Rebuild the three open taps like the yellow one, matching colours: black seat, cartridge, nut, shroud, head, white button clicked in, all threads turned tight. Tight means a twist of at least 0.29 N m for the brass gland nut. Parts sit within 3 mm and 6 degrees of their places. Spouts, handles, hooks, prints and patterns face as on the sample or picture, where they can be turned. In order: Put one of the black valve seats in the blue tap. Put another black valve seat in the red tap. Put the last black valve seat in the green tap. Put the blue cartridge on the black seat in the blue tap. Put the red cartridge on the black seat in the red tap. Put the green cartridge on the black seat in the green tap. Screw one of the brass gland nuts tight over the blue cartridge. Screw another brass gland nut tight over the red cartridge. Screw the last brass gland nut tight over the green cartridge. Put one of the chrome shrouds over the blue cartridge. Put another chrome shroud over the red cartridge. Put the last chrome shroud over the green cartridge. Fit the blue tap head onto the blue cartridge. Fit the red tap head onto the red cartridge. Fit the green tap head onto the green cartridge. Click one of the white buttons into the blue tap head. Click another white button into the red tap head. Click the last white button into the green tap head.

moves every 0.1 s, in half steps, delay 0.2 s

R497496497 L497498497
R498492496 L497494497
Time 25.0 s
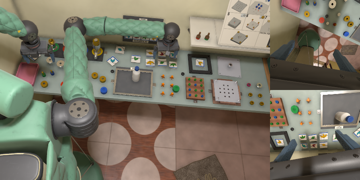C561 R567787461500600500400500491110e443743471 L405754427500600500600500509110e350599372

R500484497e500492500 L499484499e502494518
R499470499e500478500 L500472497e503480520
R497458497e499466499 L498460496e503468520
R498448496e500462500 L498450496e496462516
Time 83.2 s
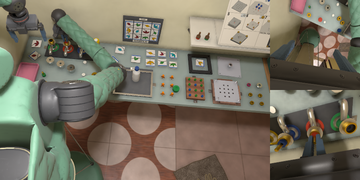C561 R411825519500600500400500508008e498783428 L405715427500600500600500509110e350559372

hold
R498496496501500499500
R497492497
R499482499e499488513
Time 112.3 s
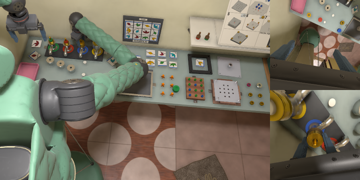C561 R437828516500600500429500429041e525772425 L405714427500600500600500509110e350559371

R497498497500616500500e460542481
R497498497500614500500
R499498499500614500500
R499498499500618500500
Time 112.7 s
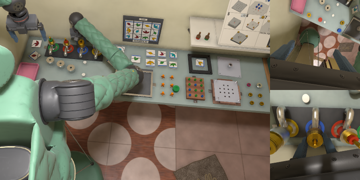C561 R437828516500600500401500512041e519781420 L405714427500600500600500509110e350559371

R499498499500618500500
R497498497500616500500e442544477
R497498497500616500500
R497498497500614500500
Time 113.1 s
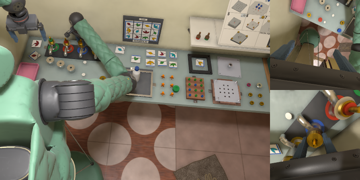C561 R437828516500600500434500575041e509791414 L405714427500600500600500509110e350559372

R497498497500614500500
R497498497500612500500e425536478
R497498497500594500500
R497498497500570500510
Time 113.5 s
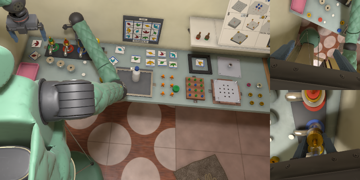C561 R437828516500600500509500600041e495800407 L405714427500600500600500509110e350559372

R499498499500538500500
R499498499500508500500
R499496499500458500500
R497496497500414500500e559468531
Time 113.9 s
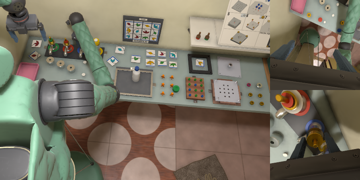C561 R437828516500600500539500592051e489802405 L405714427500600500600500509110e350559372

R500496497500390500500
R501496499500386500500
R499496499499384501500
R497496497499386501500e556450540
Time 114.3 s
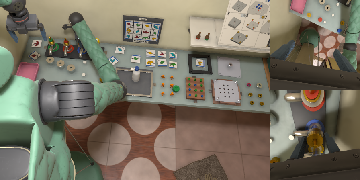C561 R437828516501600500470500595051e502796410 L405714427500600500600500509110e350559372

R497496497500386500500
R499494499500386500500
R497494497499386501500
R500496497499386501500
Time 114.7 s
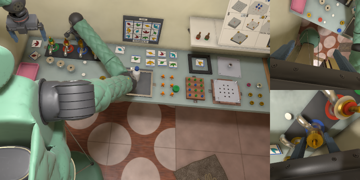C561 R437828516501600500410500544051e514786417 L405714427500600500600500509110e350559372

R500496497500388500500
R499496499500388500500
R499496499500386500500e525450535
R497496497500386500500
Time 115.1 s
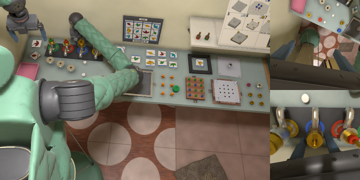C561 R437828516500600500407501464051e522777423 L405714427500600500600500509110e350559371

R499494499500386500500
R497496497500388500500
R499496499500388500500
R497496497499386499500
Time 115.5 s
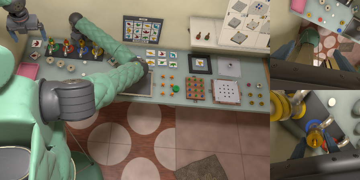C561 R437828516500600501462501407051e527767428 L405714427500600500600500509110e350559372

R500496497499388499500
R499496499500390500500
R499496499500408500500
R499496499500432500484
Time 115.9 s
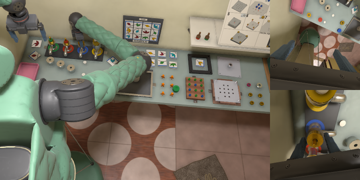C561 R437828516500600500541500409051e530759432 L405714427500600500600500509110e350559372

R498498496500462500500
hold
R497496497500498500500
hold
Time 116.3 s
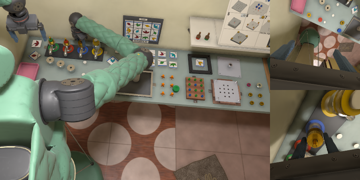C561 R437828516500600500568500427041e531757434 L405714427500600500600500509110e350559371

hold
hold
R499496499500500500490
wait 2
R499496499500546500500
R499496499500592500500
R497496497500614500500e481534488
R497496497500614500500
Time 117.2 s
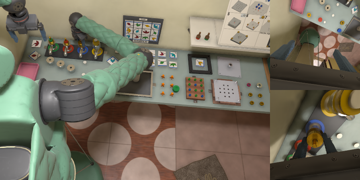C561 R437828516500600500552500414041e530760432 L405714427500600500600500509110e350559371

R497496497500616500500
R497496497500614500500
R497496497500616500500
R497496497501612501500
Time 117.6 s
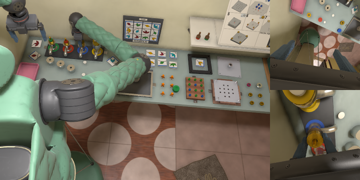C561 R437828516500600500472500404041e527767428 L405714427500600500600500509110e350559371

R497496497501614501500
R497496497500614500500
R497496497500616500500e460542481
R496496499500614500500
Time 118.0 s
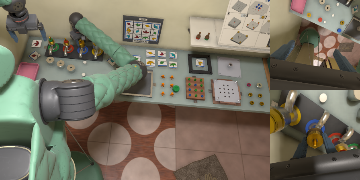C561 R437828516500600500411500454041e522776423 L405714427500600500600500509110e350559371

R499496499501614501500
R499496499501612501500
R499496499500616500500
R497496497500612500500e444542477
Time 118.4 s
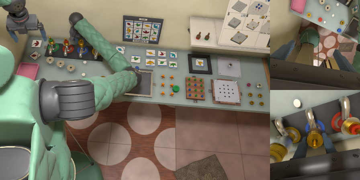C561 R437828516500600500410500543041e514786417 L405714427500600500600500509110e350559371

R496496499500612500500
R499496499500614500500
R499496499500616500500
R499496499500614500500e427538477
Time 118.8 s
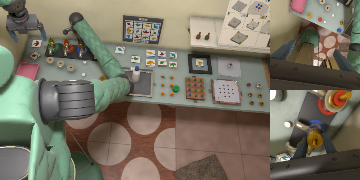C561 R437828516500600500459500591041e503795411 L405714427500600500600500509110e350559371

R497496497500596500500
R499496499500474500500
hold
hold
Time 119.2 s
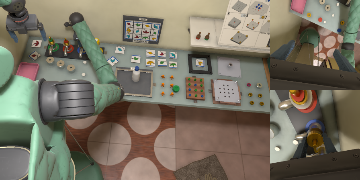C561 R437828516500600500513500599041e495800407 L405714427500600500600500509110e350559371

hold
hold
R500496497500512500500
R500496497501526499500
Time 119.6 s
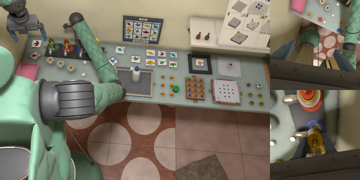C561 R437828516500600500499500600041e497798408 L405714427500600500600500509110e350559372

R500496497501524499500
hold
hold
R500496497500506500514
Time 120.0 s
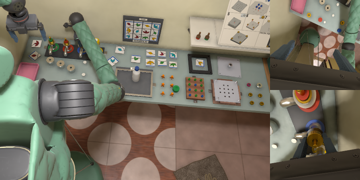C561 R437828516500600500509500600041e495800407 L405714427500600500600500509110e350559371

hold
hold
hold
R497494497
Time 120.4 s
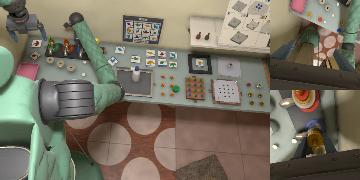C561 R437828516500600500510500599053e495800407 L405714427500600500600500509110e350559371

R496484499501496499500
R497470500501486499500
R497450497500474500500
R494438492500462500500
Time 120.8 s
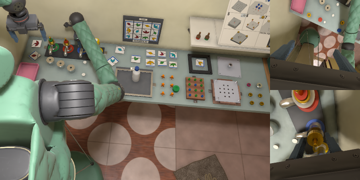C561 R437826516500600500509500600055e496799408 L405714427500600500600500509110e350559372

R484446479500450500500
R474464464500442500500e530478518
R455480443500430500500e543474513
R445494428500424500500e554466519
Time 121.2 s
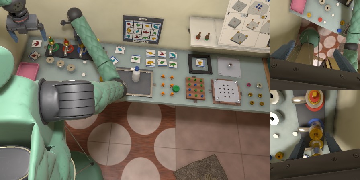C561 R435816514500600500479500598055e502795411 L405714427500600500600500509110e350559371

R435506415499416499500e547470515
R432514412497410500503e531480511
R432520412497408500500
R433522414499406501500
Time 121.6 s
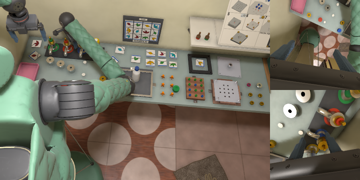C561 R424816499501600501430500571055e512790413 L405714427500600500600500509110e350559372

R432522412499402501500
R433520417499404501500
R433522417500408500500
R433524414500408500503e491484524
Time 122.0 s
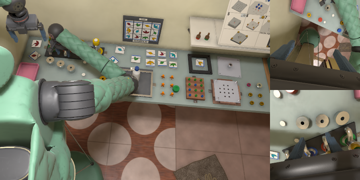C561 R410821481500600500401500511058e514787415 L405714427500600500600500509110e350559372

R433524414499414499500
R436526416499420499500
R436536419499426501500
R440544426499434501500
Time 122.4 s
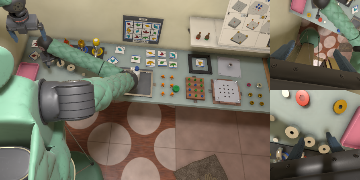C561 R397826464501600501414501449061e511785419 L405714427500600500600500509110e350559372

R452546437499446501500
R462540450500456500500
R472526462500468500500
R480516475500480500500
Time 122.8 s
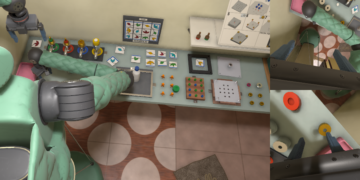C561 R386836450500600500445500417061e507786420 L405714427500600500600500509110e350559372

R490506487500490500500
hold
hold
hold
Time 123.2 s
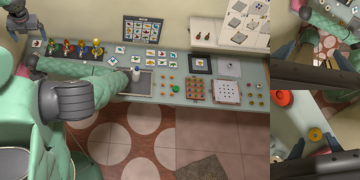C561 R382839446500600500456500410061e505787421 L405714427500600500600500509110e350559372

R499510499
R499522499
R499530499
R499530499
R497522497
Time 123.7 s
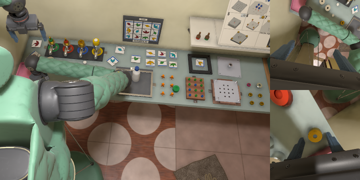C561 R382842446500600500456500410061e505788420 L405714427500600500600500509110e350559372

R497516497
R499506499
hold
hold
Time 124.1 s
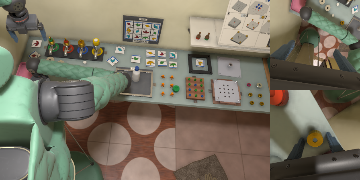C561 R382847446500600500456500410061e504789419 L405714427500600500600500509110e350559372

R497498497500500500474
hold
hold
R499496499
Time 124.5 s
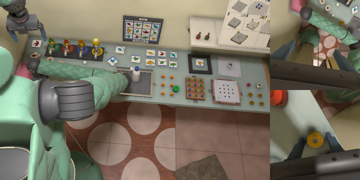C561 R382847446500600500456500410044e504789418 L405714427500600500600500509110e350559372

hold
hold
R500484500500496500490
R502466504500492500500e503482523
R506444517500484500500
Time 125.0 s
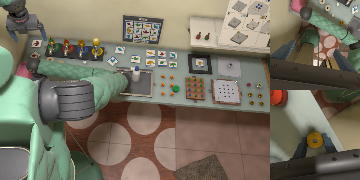C561 R382845446500600500458500409042e504788419 L405714427500600500600500509110e350559372

R512426531500476500500
R518416548500468500500
R522418560500464500500
R530434576499460499500
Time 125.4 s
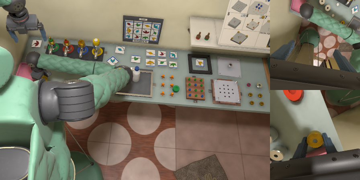C561 R385833452500600500472500404042e508780427 L405714427500600500600500509110e350559372

R536452587499456499500
R536466593500452500500
R537470597501450501500
R540470597501450499500
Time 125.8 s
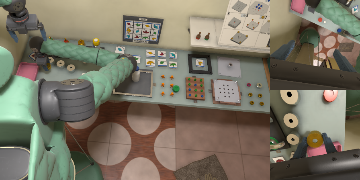C561 R392823470500600499503499400042e513768436 L405714427500600500600500509110e350559372

R540470597501450499500
R539470598500450500500
R539470598500452500500
R537468600503456500500
